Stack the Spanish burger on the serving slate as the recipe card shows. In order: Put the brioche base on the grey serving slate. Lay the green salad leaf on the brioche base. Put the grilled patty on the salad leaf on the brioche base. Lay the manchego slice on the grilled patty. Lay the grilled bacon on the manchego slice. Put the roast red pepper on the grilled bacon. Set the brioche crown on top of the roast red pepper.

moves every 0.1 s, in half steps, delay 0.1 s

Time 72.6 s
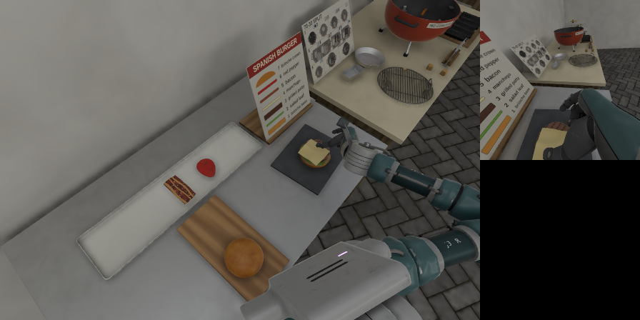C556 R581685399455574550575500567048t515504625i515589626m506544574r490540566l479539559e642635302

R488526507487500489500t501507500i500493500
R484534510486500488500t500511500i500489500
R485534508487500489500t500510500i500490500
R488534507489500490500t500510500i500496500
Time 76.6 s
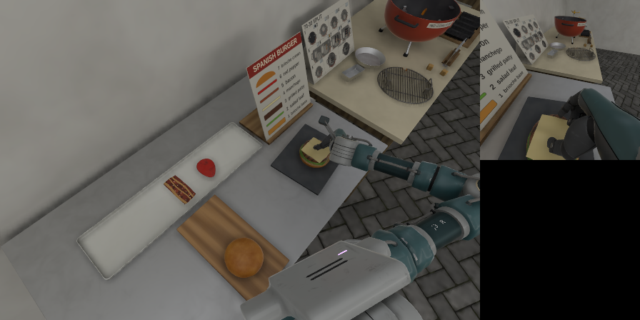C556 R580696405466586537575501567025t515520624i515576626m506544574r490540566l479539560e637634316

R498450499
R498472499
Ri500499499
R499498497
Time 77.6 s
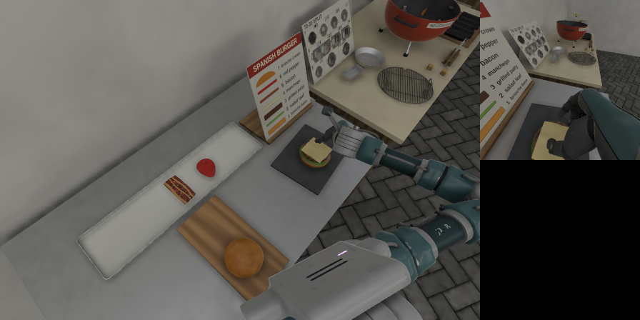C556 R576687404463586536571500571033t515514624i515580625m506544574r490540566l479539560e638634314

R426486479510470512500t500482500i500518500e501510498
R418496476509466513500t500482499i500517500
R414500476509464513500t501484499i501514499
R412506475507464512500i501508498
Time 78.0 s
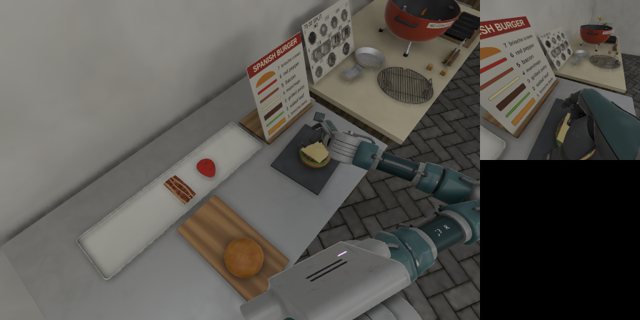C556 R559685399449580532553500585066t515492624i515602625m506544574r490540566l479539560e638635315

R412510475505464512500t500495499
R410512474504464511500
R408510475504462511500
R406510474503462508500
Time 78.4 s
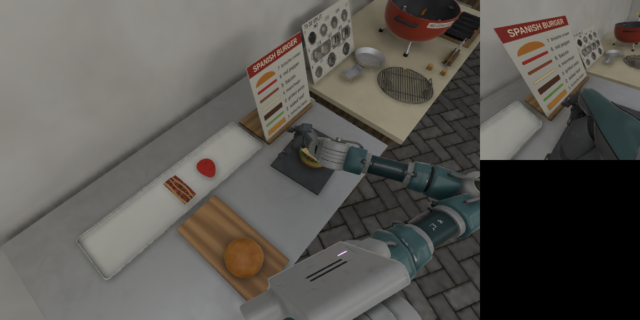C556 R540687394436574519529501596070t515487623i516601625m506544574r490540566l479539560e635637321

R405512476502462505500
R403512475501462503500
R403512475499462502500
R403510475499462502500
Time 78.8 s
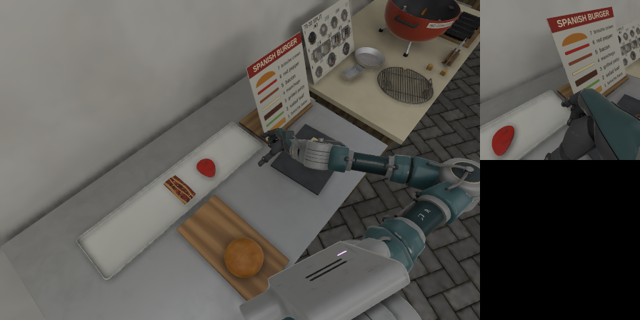C556 R520690389431573501502501600070t515487623i516601625m506544574r490540566l479539560e628639332

R403510475500462500500
R403510475501462498500
R403510475502462496500
R401508474503462495500
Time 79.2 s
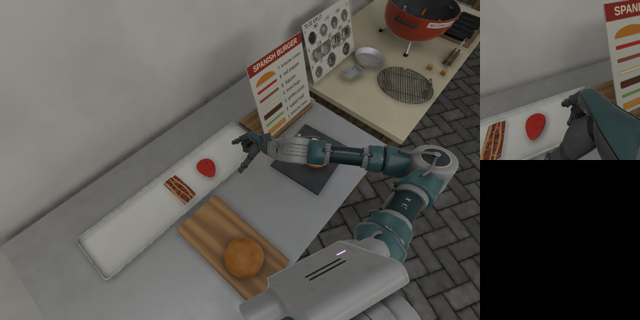C556 R500692384435573482475501597070t515487623i516601625m506544574r490540566l479539560e616644345

R402508472503464495500e425512557
R404510473504464493500e421510553
R406510474506464492500e416512548
R405516471504464491500e409514545
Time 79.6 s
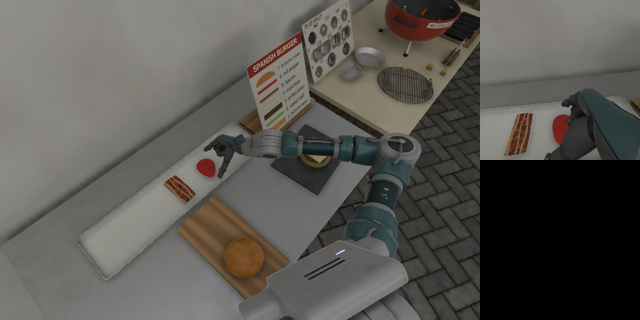C556 R481695378445577468450501587070t515487623i516601625m506544574r490540566l479539560e600647356

R406518474506464492500e405510540
R414530476508466493500e411510532
R426542477507472495500
R446542483504480495500
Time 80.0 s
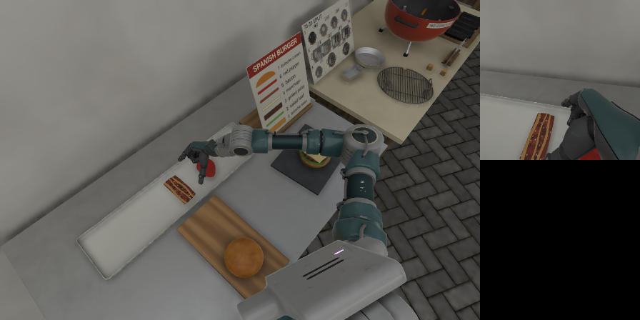C556 R463701374458581459431501572070t515487623i516601625m506544574r490540566l479539560e581649363

R468538489504488497500
R486522493502494501500
hold
hold
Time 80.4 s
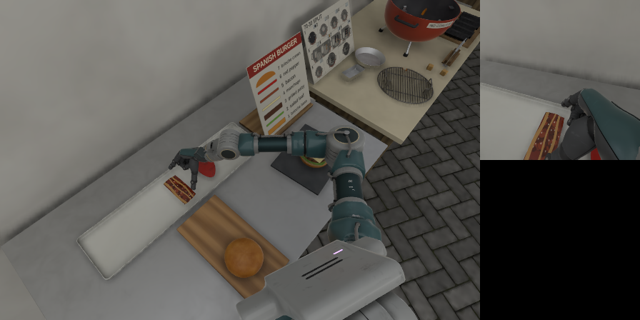C556 R459707372462582457427501568070t515487623i516601625m506544574r490540566l479539560e576652364

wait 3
R502498496
hold
hold
R500498496
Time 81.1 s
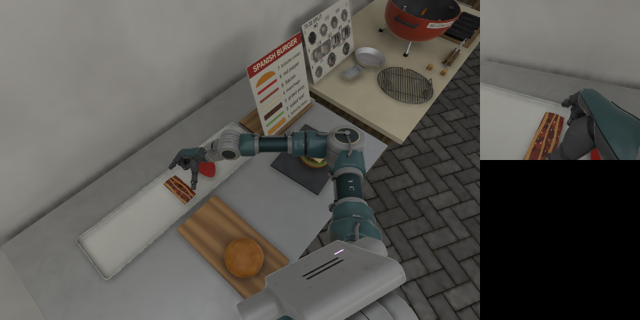C556 R459706372461582458427501568070t515487623i516601625m506544574r490540566l479539560e576652364

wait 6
R498502495
R493518492500498500500
R488536488
R487546485500498500500
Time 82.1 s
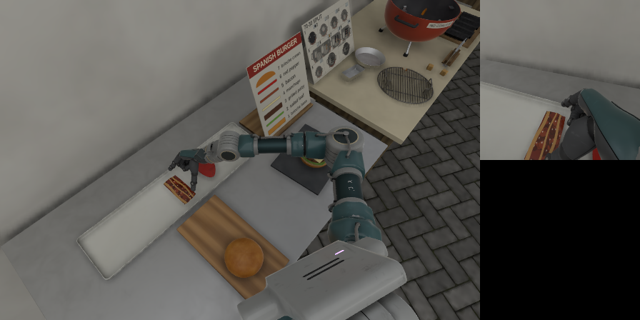C556 R458710371462582457426501567070t515487623i516601625m506544574r490540566l479539560e575654364

R488546483
R490538484
R493528488
hold
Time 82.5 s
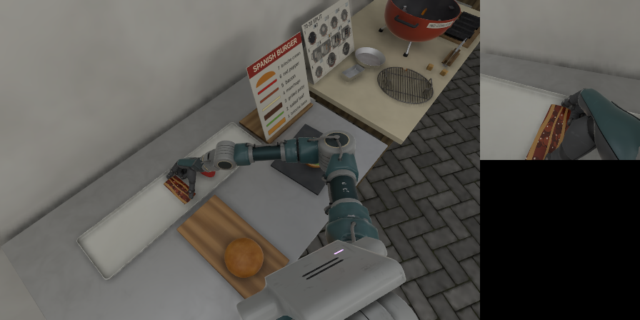C556 R456717369462582457426500567072t516486622i516602625m506544574r490540566l479539560e572657364

R499512493t499502501i499505498
R499512493i499506498
R499512493501500498500t498503501
Rt497504501i498506498
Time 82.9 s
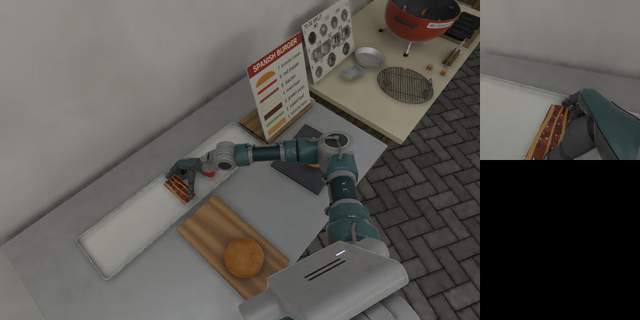C556 R456717369462582457426501567074t517486622i516606624m506544574r490540566l479539560e572657364

hold
R501510494t498507502i499496501
R504508493i499495502
R506508492502500501500t498511502
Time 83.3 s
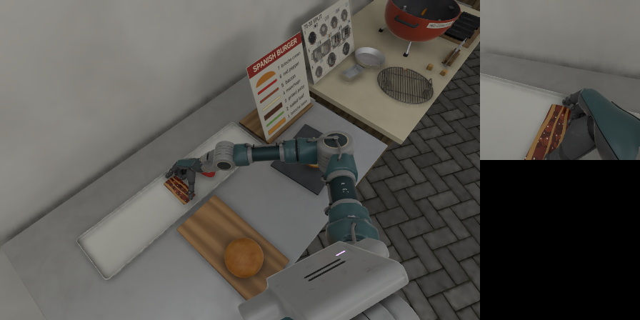C556 R456717369462582457426501567073t517486622i516605624m506544574r490540566l479539560e572657364

R507508490t498511502i499495502
R508510488i500496501
R505510489t498510501i500496501
R505510489t498509501i500495500
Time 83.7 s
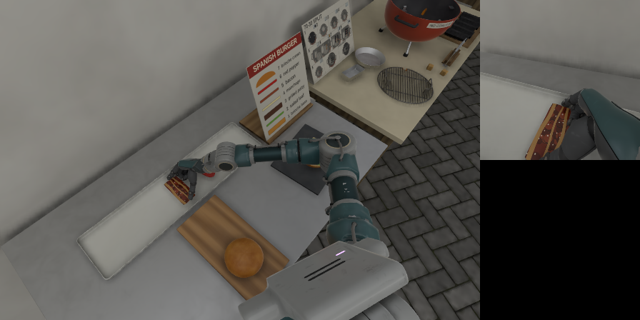C556 R457717368462582457425501567066t518492624i516600625m506544574r490540566l479539560e573657364

R505512489t497508501i499497500
R507512490t496508501
R507512490i499500499
R507512490t496507500
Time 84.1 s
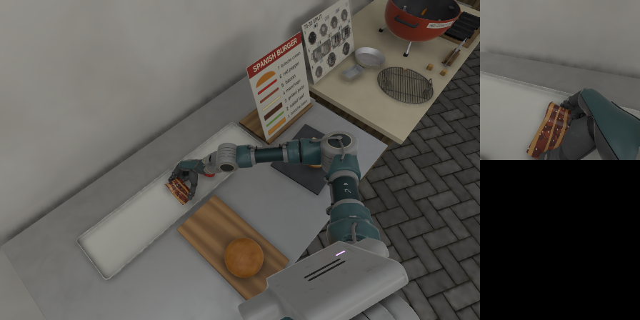C556 R458717367462582457425500567058t519497624i516596627m506544574r490540566l479539560e574657364

R507512490i499501499
R507512490t496506500i499506498
R508512488t496507500
R508512488t496508500e504496500
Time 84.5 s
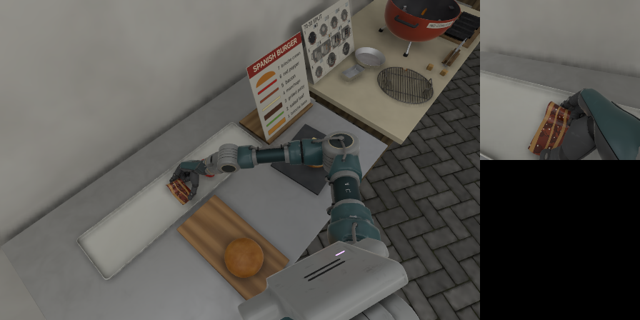C556 R459717366462582457425501567054t519502624i516598626m506544574r490540566l479539560e575657363

R507512490t496507500e504496500
R505512489t496507500e505504498
R507512490t496507500
R507512490
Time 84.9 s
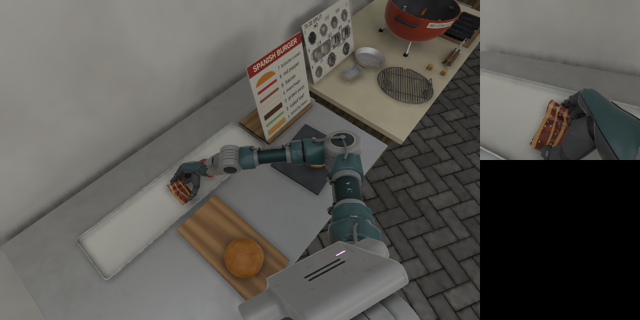C556 R460717365462582457425501567049t519507624i515599626m506544574r490540566l479539560e576656363

R507512490t496506500
R507512490t496506500
R507512490
R505512489t496504501
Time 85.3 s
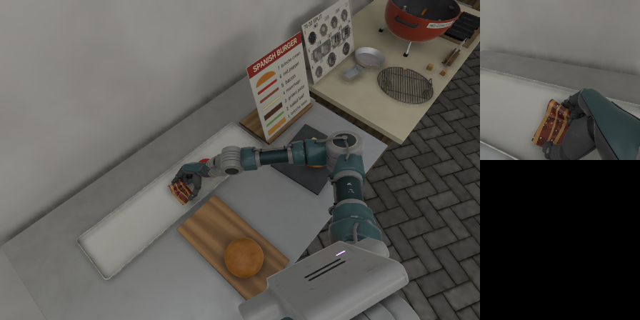C556 R461717364462582457425501567044t520512624i515599626m506544574r490540566l479539560e577656363

R505512489t496504501
R505512489
R507514490t495502500
R507514490
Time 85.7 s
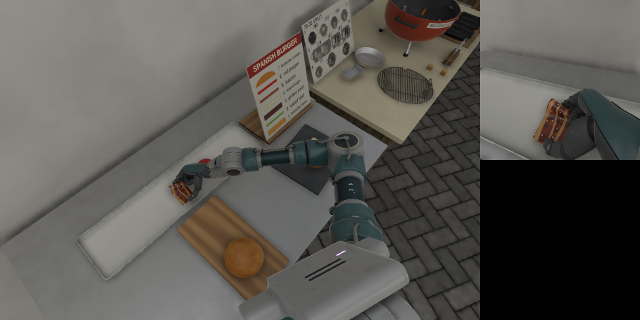C556 R462717363462582457425501567040t520517624i515599626m506544574r490540566l479539560e578656363

R507512490t495501500
R507512490
R508512488t495500500
R508512488
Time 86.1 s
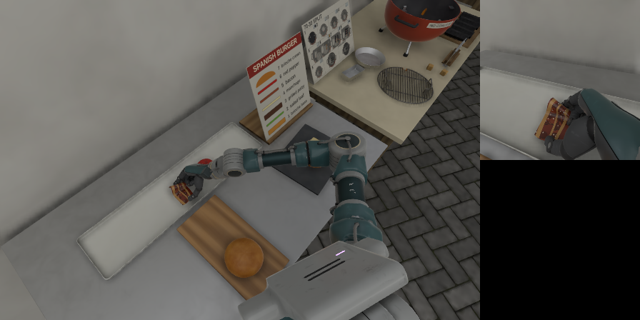C556 R463717362462582457425500567035t520521624i515599626m506544574r490540566l479539560e579657363

R508512488t495499501
R507512490
R508512488t495498501
R508512488t495498501
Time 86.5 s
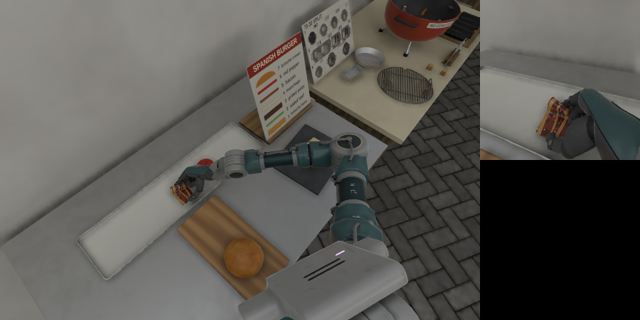C556 R464717362461582457426500567031t520526623i515599626m506544574r490540566l479539560e580657362

R508512488
R507512490t495497501
hold
Rt495496501
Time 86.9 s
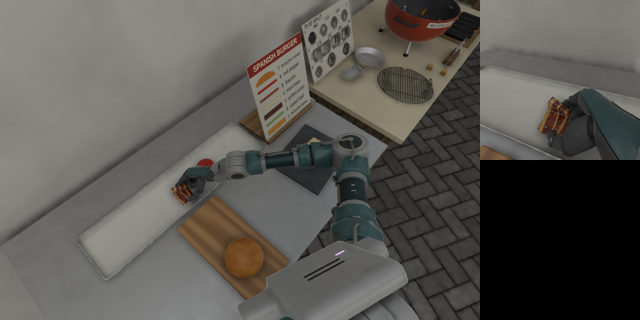C556 R464717361461582457426500567027t520530623i515599626m506544574r490540566l479539560e581657362

hold
hold
Rt495496501
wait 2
Rt495492502i500501500
Rt496501500i500493502m500500498r500501499l500500498
Rt496509498i500483503m500500497r500500497
Rt497515495i500476503m500500497l501500497
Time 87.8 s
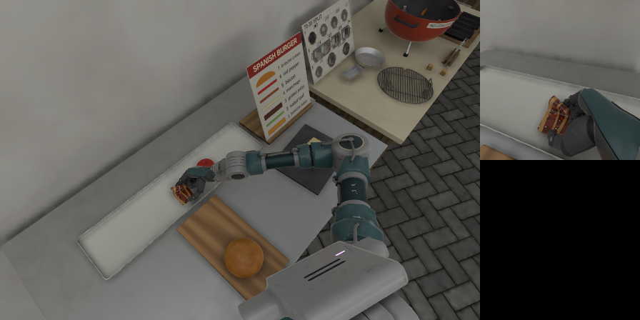C556 R464717361461582457426500567025t520531623i516597626m506544573r490540565l479539559e581657362

Rm500500497r500500497
Ri499480501m500500497r500500497l501501497
Rt500503499i499483500m500500497r500500497
R506508492m500500497r500500497l500500498
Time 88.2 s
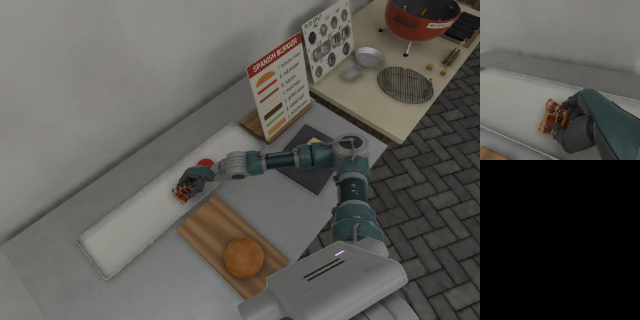C556 R464717361460582458426498567006t517545618i517586628m507544569r490540561l479540555e582657362

R506500492t500502500i499486499m500500497r500500497l500500498
R508488493t500503500i499488498m500500497l500500498
R507472495m500500497r500501498l500501498
R509454500t500517499i501480493m500500497l500501498
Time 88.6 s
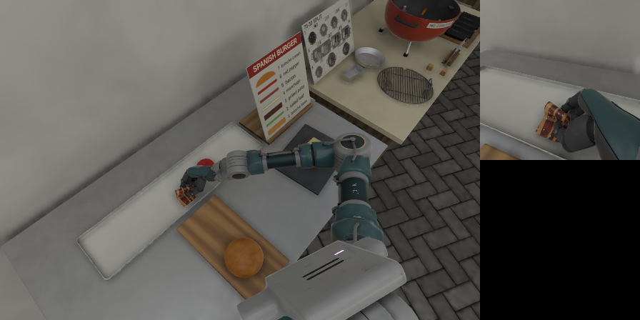C556 R465714361462582457426500567000t517547618i516571627m507544565r491540558l479540553e583656362

R516446503t500520498i501483494m500501498r499501499
R522448506t498485506i499495500m500500510r499500508l500499507
R524456505t499490502i500490498m500499510
R520470505t500499498i502481496m500499506r500500504l500499504
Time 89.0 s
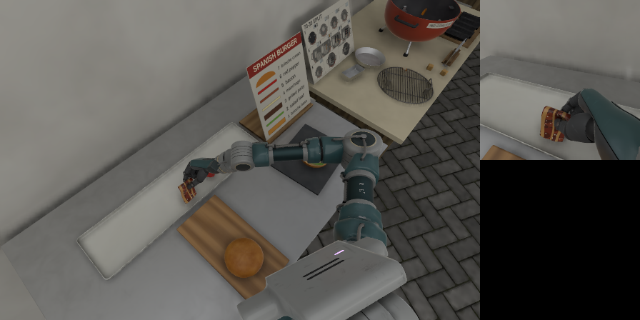C556 R470704362462582457426500567000t516544623i515564625m507543571r490540563l479539557e588651361

R509484500t502518492i504478492m500500497r500501497l500501498
Rt502519492m500500497r500500497l501501497
Ri503481493m500500497r500500497l501501498
Rm500500497r500501497l501501498
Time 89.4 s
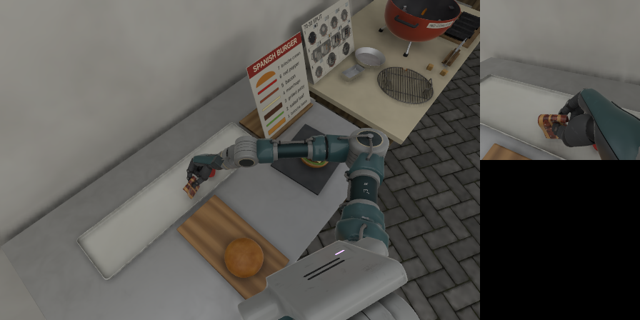C556 R471702363462582457426500567000t517544623i517560625m507543569r490541561l479540556e589650360

Rr500501497
Rm500500497r500501497l500500498
R501502498m500500497r500501497l500500498
hold
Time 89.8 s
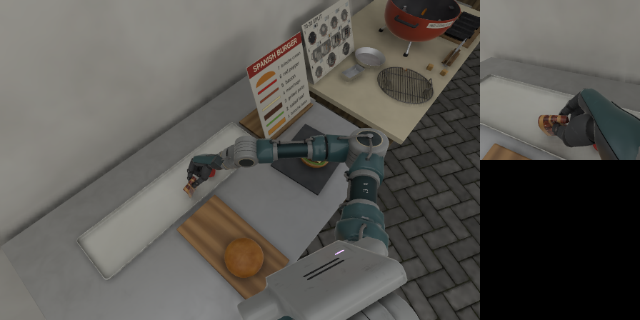C556 R471702363462582457425500567000t516544623i516560625m507543565r490542558l479541553e589650360

Rm500501498l500501498
Ri503482493r500501499
Rt501518492m500501499
hold
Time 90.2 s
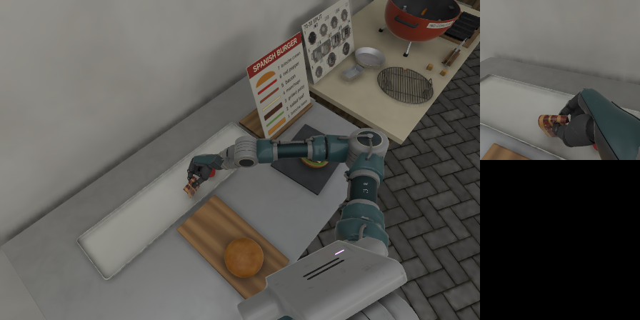C556 R471703363462582457426500567000t516544623i516560625m507544564r490543556l478542551e589650360

hold
hold
hold
hold
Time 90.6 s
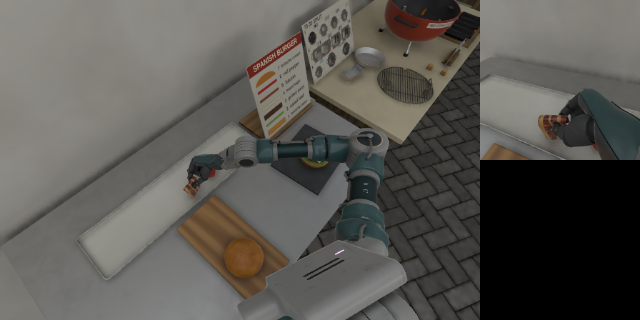C556 R471702363462582457426500567000t516544623i516560625m507545563r490543556l478542551e589650360

hold
hold
hold
hold
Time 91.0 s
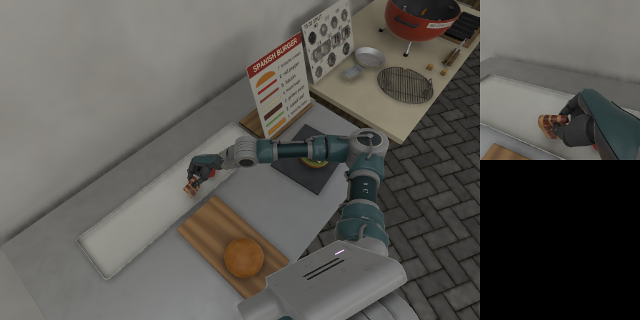C556 R471702363462582457426500567000t516544623i516560625m507545563r490543556l478542551e589650360

hold
hold
hold
hold
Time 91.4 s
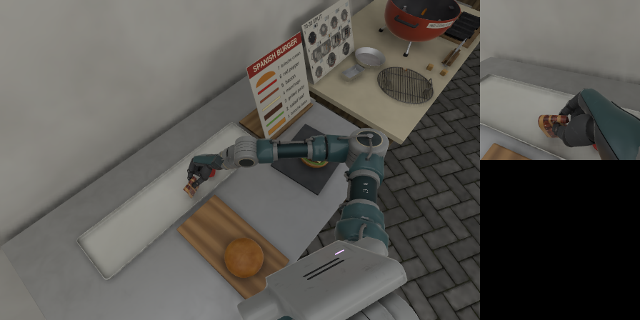C556 R471702363462582457426500567000t516544623i516560625m507545563r490543556l478542551e589650360

hold
hold
hold
hold
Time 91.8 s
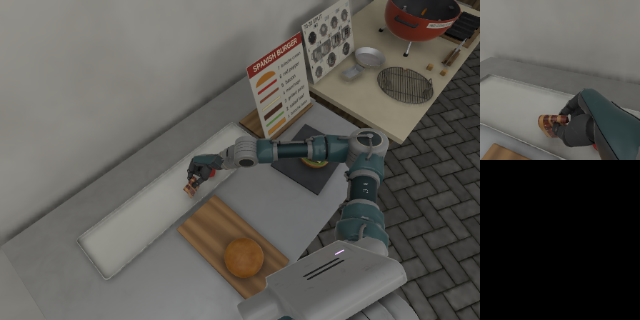C556 R471702363462582457426500567000t516544623i516560625m507545563r490543556l478542551e589650360

hold
hold
hold
hold
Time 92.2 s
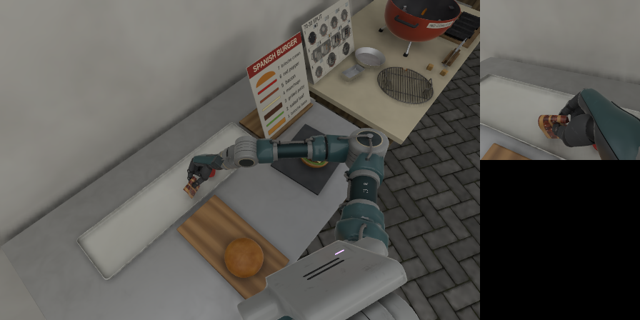C556 R471702363462582457426500567000t516544623i516560625m507545563r490543556l478542551e589650360

R505474498500502500500e510486498
R515448501500506500500e521476494
R531426504499512502500e540472486
R547422508498516504500e553476477
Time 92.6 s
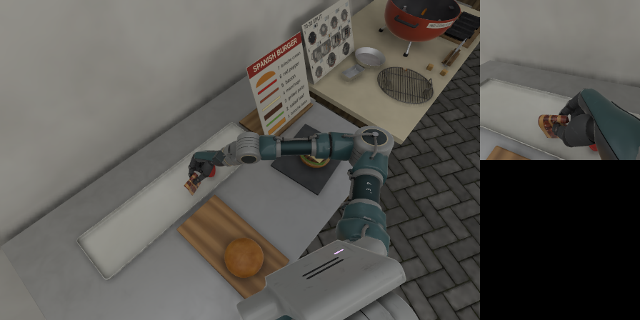C556 R474694364460582459429500570000t516544623i516560625m507545563r490543556l478542551e593647359

R568432516496524505500e578476464
R586450520495530506500
R596470522495534506500t502517492
R599482522495536506500
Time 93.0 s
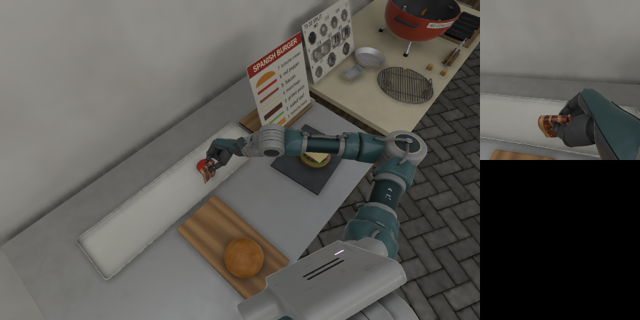C556 R490683368449578466444500583000t516544623i516560625m507545563r490543556l478542551e610643349

R599490521496536505500
R599494521498536504500t502518492
R599492521499536502500i503481492
R599490521499536502500t502519492
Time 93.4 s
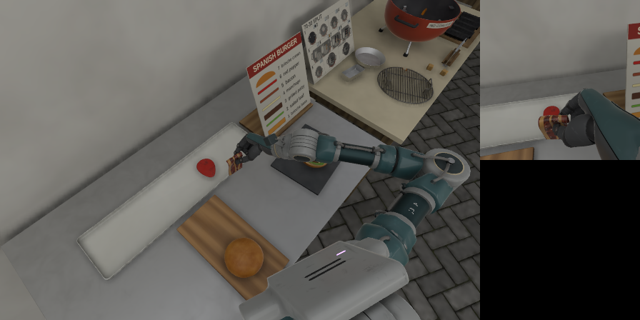C556 R510681374439576479468500595000t515544623i516560625m507545563r490543556l478542551e627641334

R598488523500538500500
R598490523500538500500
R599490521501536498500e544498419
R599490522501536498500t502517492i503482493
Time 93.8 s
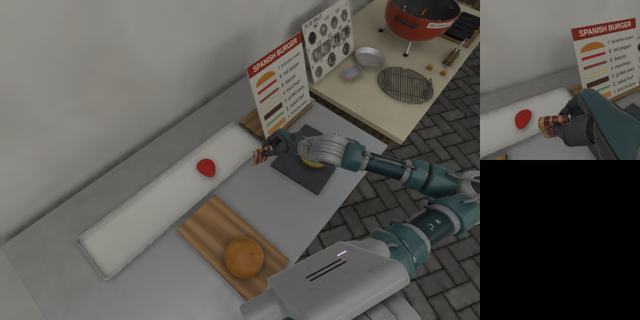C556 R531679379435576496494500600000t515545623i516560625m507545563r490543556l478542551e637639317

R596490522500536496500t502516493
R596492522499538493500i503483494
R595496524499538493500t502515494
R593502523499536493500i503484494
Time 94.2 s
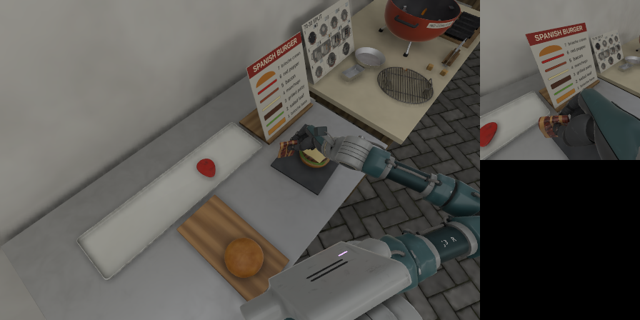C556 R551677385439578513521500598000t515545623i516560625m507545563r490543556l478542551e642638304

R591514524498536490500t502514494e513502460
R587526523498534490500t502513495i502485495e504506473
R569540518497528492500t502512495i502486495
R551552514498520495500i502487496
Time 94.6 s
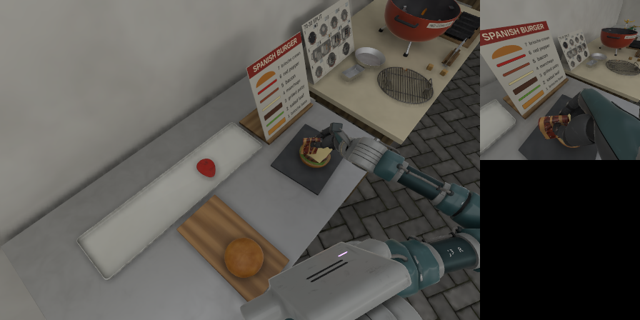C556 R570683390448582525543500590000t515544623i516560625m507545563r490543556l478542551e643638297

R529554514499510497500t502511496i502488496
R516554517t502510496i502489496
R513550524t501509497
R514544531t501508497i501490497
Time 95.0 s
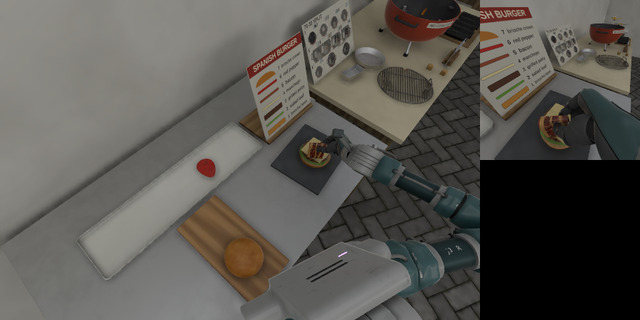C556 R575694394450582527547500588000t515544623i516560625m507545563r490543556l478542551e643639299

R517538537
R519532538t501509497
R518526536
R514518527t501508497i501491497
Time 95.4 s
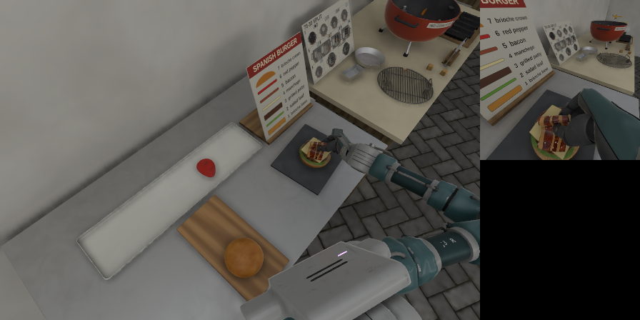C556 R579701402450582526547500588000t515544624i516560625m507545563r490543556l478542551e642640304

R508508515t501506498i501492498
Rt501505498i501494498
Rt501504499m500500501r500500501l500500501
Rt501503499i501495499m500500502r500499502l501499501
Ri501496499m500500503l501499502
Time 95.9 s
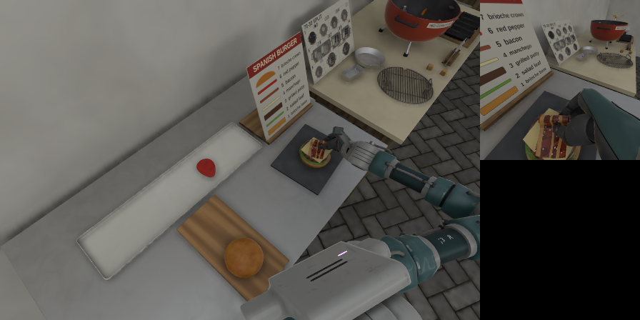C556 R580702404450582527547500588000t515544624i516561625m507544564r490543557l478542552e641640305

Rt501504499i501494499r500499502
R498498499i500495499
R497498501t500502499i500496499m499500501r500500501l500500501
Ri500497499m499499502r500500502l500499502
Rt500502500i500498499m500499503
